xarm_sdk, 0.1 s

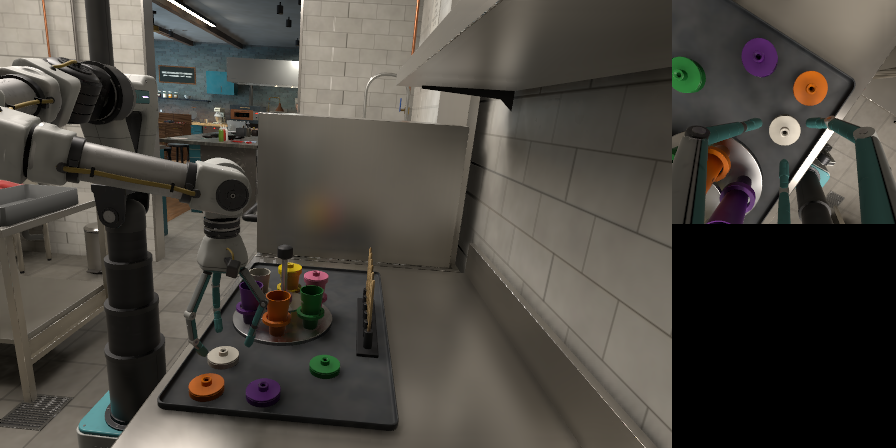R 409 -385 49, 0 0 -100, -100 -2 0, 76, tips 0 -44 199, 38 22 199, -38 22 199. Base. Camera 640 -1026 462, -6 96 -26, 100 8 6
arm.set_servo_cartesian([409.5, -384.8, 48.8, -179.8, 0.0, -88.9])
arm.set_gripper_position(369)
arm.move_thumb(0.0, -44.3, 199.1)
arm.move_index(38.3, 22.3, 199.4)
arm.move_middle(-38.4, 22.4, 198.9)
base.move(0.0, 0.0, 0.0)

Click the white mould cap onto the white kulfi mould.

arm.set_servo_cartesian([408.4, -385.0, 38.4, -179.8, 0.0, -88.9])
arm.set_gripper_position(336)
arm.move_thumb(0.0, -39.3, 199.1)
arm.move_index(34.3, 19.3, 199.4)
arm.move_middle(-34.4, 19.4, 198.9)
base.move(0.1, 0.0, 0.0)
